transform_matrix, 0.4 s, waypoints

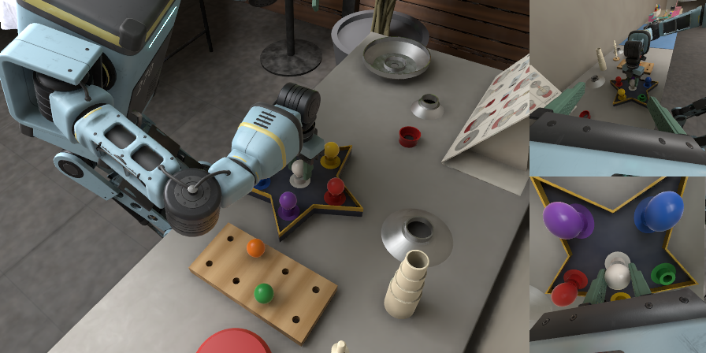R 491 -126 63, 0 0 -100, -83 56 0, 38. L 541 197 329, 8 -93 -35, -95 4 -32, 110. Base. Camera 603 -795 838, -19 62 -76, 98 20 -8
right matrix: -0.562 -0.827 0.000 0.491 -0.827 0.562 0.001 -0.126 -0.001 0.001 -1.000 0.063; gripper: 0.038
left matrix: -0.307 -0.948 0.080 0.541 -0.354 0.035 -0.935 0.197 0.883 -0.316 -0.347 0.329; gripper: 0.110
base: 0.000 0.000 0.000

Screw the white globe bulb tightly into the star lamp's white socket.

right matrix: -0.995 -0.097 0.000 0.492 -0.097 0.995 0.001 -0.126 0.000 0.001 -1.000 0.062; gripper: 0.032
left matrix: -0.307 -0.948 0.080 0.541 -0.354 0.036 -0.935 0.197 0.883 -0.316 -0.347 0.329
